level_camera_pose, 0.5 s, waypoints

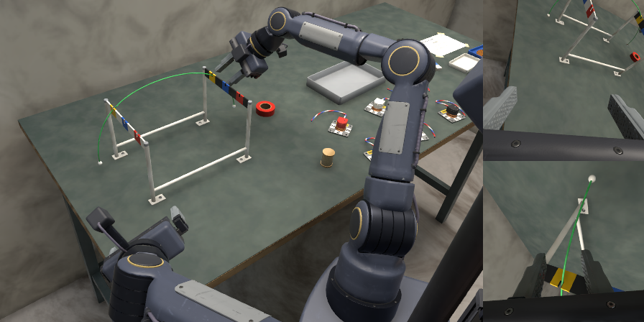R -23 615 1045, -66 74 12, 41 49 -77, 41. L -136 585 477, -16 54 82, 81 -41 43, 110. Camera 778, 3 66 75, 100 -4 0
R494654511434574512541549423041 L466646369484554582581459543110

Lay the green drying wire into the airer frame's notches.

R503644506434575512542549423045
